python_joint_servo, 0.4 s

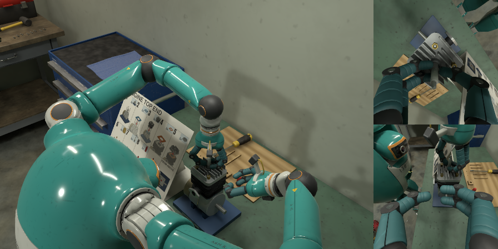R joints 16 106 -3 121 -21 62 -169, 319 -216 288, -7 83 -56, 100 7 -1, 16, tips 0 -17 129, 12 16 130, -12 16 131. L joints 115 28 -76 98 -76 87 -132, 361 -77 228, 1 0 -100, -68 73 -1, 6, tips 0 14 130, 12 -13 132, -12 -5 128. Torso joints 469. Base. Camera -235 -659 1017, 52 61 -60, 76 -65 0
right.servo_j([0.272, 1.857, -0.051, 2.109, -0.358, 1.076, -2.951])
right.gripper.move(0.016)
right.move_thumb(0.000, -0.017, 0.129)
right.move_index(0.012, 0.016, 0.130)
right.move_middle(-0.012, 0.016, 0.131)
left.servo_j([2.000, 0.482, -1.320, 1.717, -1.334, 1.527, -2.301])
left.gripper.move(0.006)
left.move_thumb(0.000, 0.014, 0.130)
left.move_index(0.012, -0.013, 0.132)
left.move_middle(-0.012, -0.005, 0.128)
torso.move(0.469)
base.move(0.000, 0.000, 0.000)

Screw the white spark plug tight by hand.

right.servo_j([0.253, 1.865, -0.037, 2.109, -0.349, 1.074, -2.961])
right.move_thumb(0.000, -0.018, 0.129)
right.move_middle(-0.012, 0.016, 0.130)
left.servo_j([2.013, 0.475, -1.335, 1.707, -1.320, 1.521, -2.097])
left.gripper.move(0.021)
left.move_thumb(0.000, 0.021, 0.129)
left.move_index(0.012, -0.020, 0.131)
left.move_middle(-0.012, -0.018, 0.129)
